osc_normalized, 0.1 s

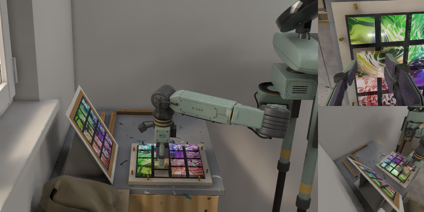R 658 185 72, 0 -8 -100, -5 -100 8, 49. Base. Camera 707 1609 847, -2 -93 -37, -100 1 3

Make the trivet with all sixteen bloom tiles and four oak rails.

[-0.003, 0.019, -0.009, -0.003, 0.003, 0.023, 0.34, 0.000, 0.000, 0.000]
